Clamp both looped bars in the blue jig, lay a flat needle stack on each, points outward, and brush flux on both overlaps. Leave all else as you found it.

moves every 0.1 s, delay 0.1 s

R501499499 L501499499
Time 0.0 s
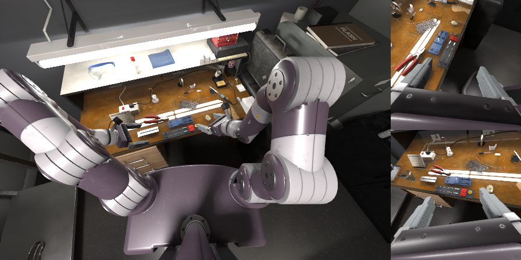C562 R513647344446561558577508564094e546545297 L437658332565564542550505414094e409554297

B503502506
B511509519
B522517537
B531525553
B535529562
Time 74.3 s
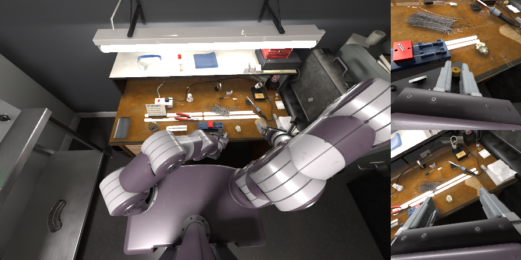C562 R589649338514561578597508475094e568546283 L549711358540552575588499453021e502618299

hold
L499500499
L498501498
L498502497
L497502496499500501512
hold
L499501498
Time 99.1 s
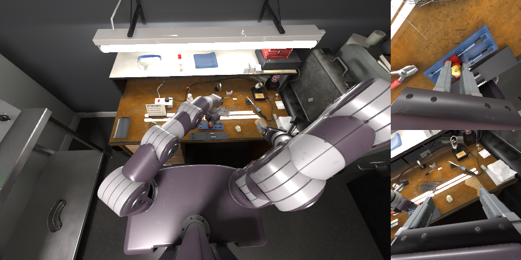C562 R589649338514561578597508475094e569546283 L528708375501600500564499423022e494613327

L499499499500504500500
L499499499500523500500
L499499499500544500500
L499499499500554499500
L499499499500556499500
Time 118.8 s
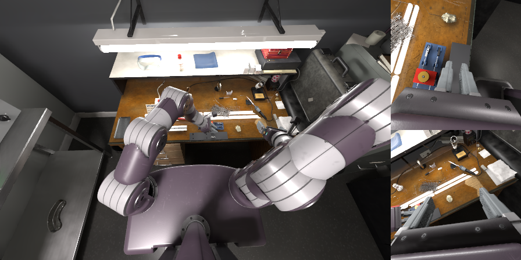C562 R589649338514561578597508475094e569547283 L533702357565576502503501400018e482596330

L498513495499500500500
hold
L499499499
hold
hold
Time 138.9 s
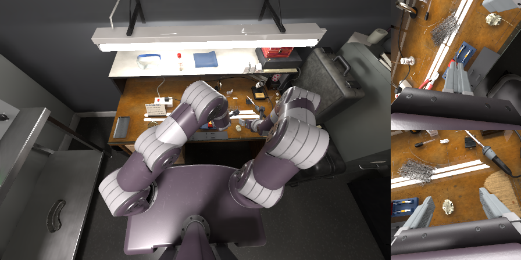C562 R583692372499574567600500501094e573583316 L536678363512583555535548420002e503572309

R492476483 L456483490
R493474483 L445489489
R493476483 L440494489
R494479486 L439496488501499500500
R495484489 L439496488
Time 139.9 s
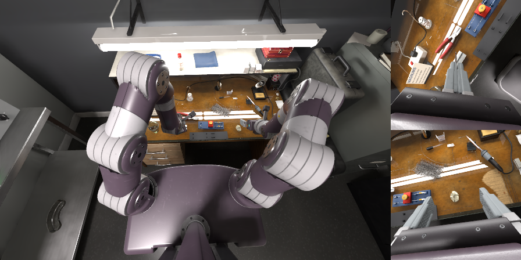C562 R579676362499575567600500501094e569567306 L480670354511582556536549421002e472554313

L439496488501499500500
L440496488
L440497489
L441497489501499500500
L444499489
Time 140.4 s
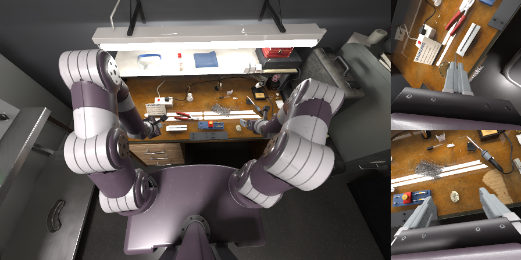C562 R579676362499574567600500501094e570567306 L449668349511581558537550422002e445552313

L457510492
L473523497500499501500
L486528504
L495527509501499500500
L499525512
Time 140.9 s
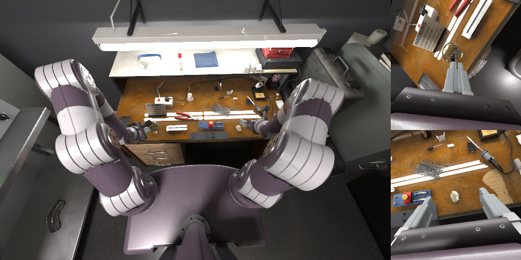C562 R579676362499575567600500501094e570567306 L433677348511581558538551423002e426560314

L500524512
L500520510
L500515508
L500511506
L500509504
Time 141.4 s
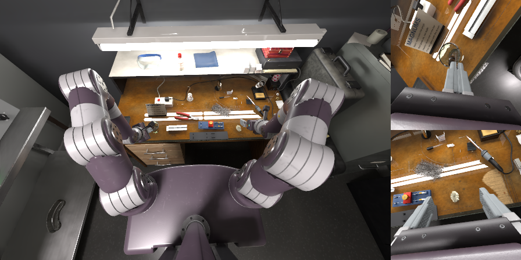C562 R579676362499575567600500501094e570567306 L433688354511580559538551423002e425572322

L500505502
L500501500500500500512e504500497
Le502499497
hold
hold
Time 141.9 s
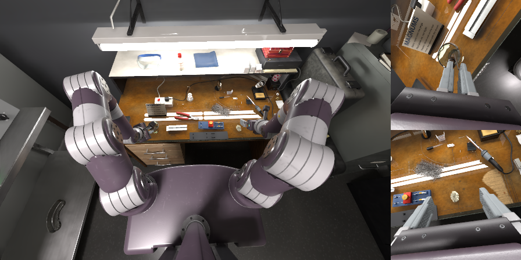C562 R579676362499575567600500501094e570566306 L433690355511580559538551423014e425574322

hold
L500499500
hold
hold
hold
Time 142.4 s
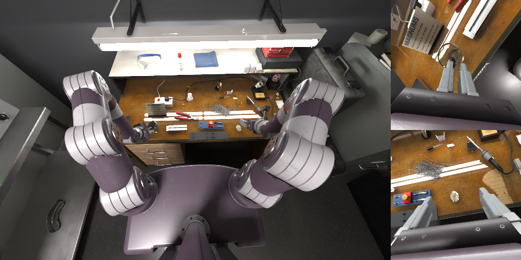C562 R579676362499575567600500501094e570566306 L433690355511580559538551423014e425574322

hold
hold
L501499499
hold
hold
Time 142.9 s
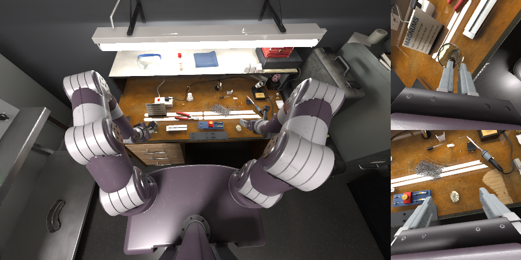C562 R579676362499575567600500501094e570566306 L433689355511580559538551423014e425574322

hold
L499491493500500500506
L498483487
L498478482
L500476480500500500540
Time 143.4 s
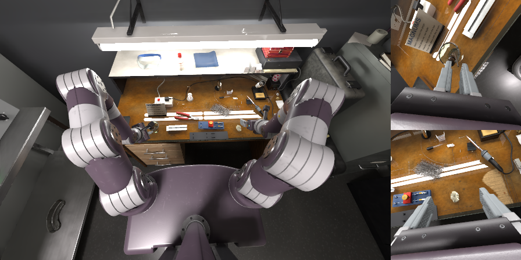C562 R579676362499575567600500501094e570566305 L433685352511580559538551423020e425571320

L503474476500500500540
L505472472500500500540
L507471468500500500534
L508472468
L507478474
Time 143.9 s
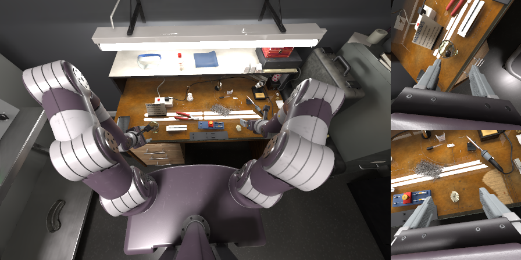C562 R579676362499575567600500501094e570566306 L435671338510580559538551423061e425557309

L505484482
L502491491
hold
L500500499
hold
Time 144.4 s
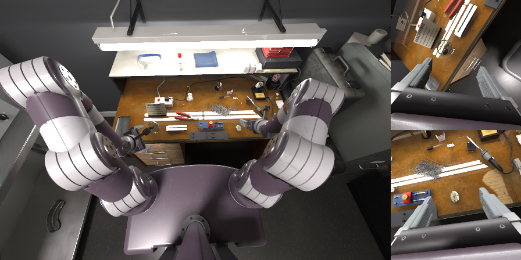C562 R579676362499575567600500501094e570566306 L436665332510580559538551423094e427550302

hold
hold
hold
hold
hold
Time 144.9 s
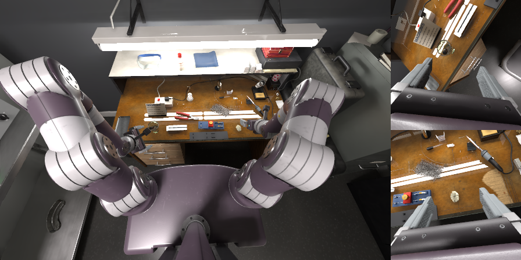C562 R579676362499575567600500501094e570566306 L436666332510580559538551423094e427550302

hold
hold
hold
hold
hold
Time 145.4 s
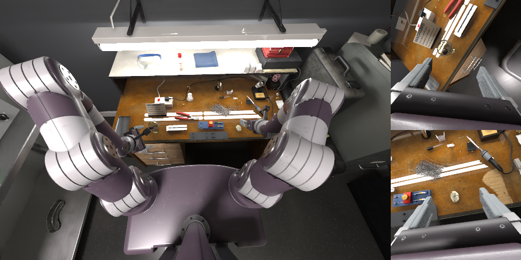C562 R579676362499575567600500501094e570566306 L436666332510580559538551423094e427550302

hold
hold
hold
hold
hold
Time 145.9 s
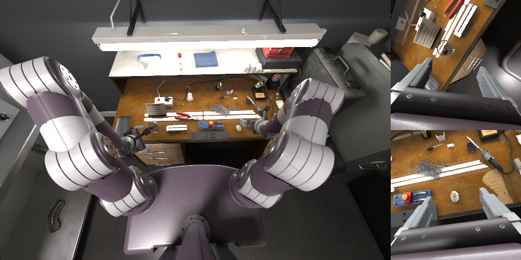C562 R579676362499575567600500501094e570566306 L436666332510580559538551423094e427550302

done
